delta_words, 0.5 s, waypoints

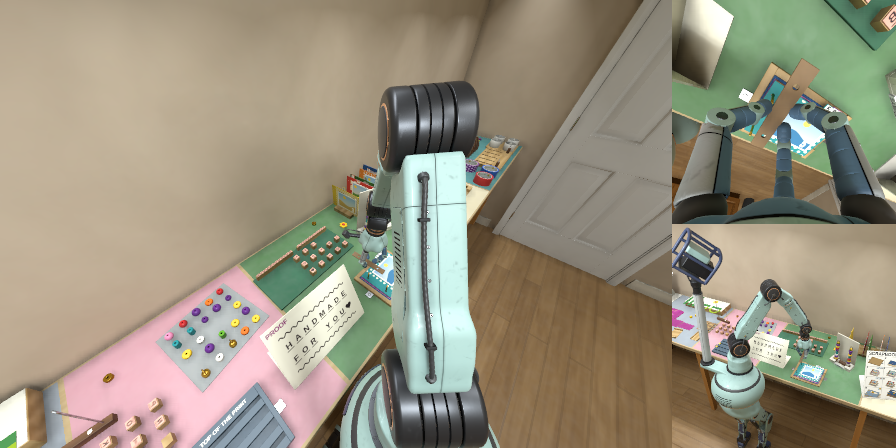R 118 633 507, -3 100 3, 63 0 78, 22, tips 0 -24 147, 12 8 147, -16 9 146. Base. Camera 741, 0 67 74, 100 0 0

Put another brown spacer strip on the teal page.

R right 45 down 30 near 33 tipnear 2 cw 4 tipright 1 close 15t500505498i498496499m501498500 B500500500
